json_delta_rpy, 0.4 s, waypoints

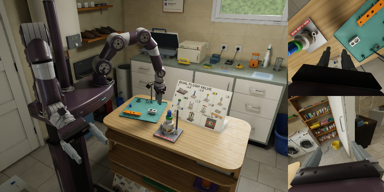R 448 -332 1277, 94 -16 -31, -20 -98 -10, 94. L 283 495 1031, -6 5 -100, -72 69 8, 36. Base. Camera 874 -706 1746, -45 77 -45, 86 50 -1

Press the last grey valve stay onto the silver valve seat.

{"right": {"position": {"x": -0.4, "y": 0.0, "z": 0.1}, "rotation": {"roll": 0.0, "pitch": 0.0, "yaw": -0.1}}, "left": {"position": {"x": -37.5, "y": 34.3, "z": -13.5}, "rotation": {"roll": -6.6, "pitch": -5.2, "yaw": 40.0}}, "base": {"forward": 0.1, "left": 0.0, "turn_left": 0.0}}
